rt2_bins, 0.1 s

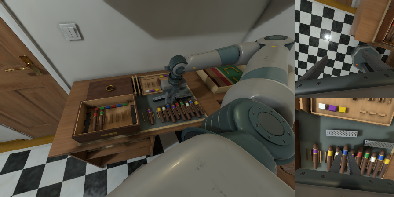R 366 -403 902, 0 1 -100, -42 -91 -1, 22. L 482 374 1103, 0 0 -100, 0 -100 0, 128. Base. Head -37 50. Camera 114 -47 1435, 51 -38 -77, -60 -80 0

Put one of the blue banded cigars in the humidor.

0 128 128 128 128 128 128 211 128 128 128 128 128 128 0 128 128 128 128 128
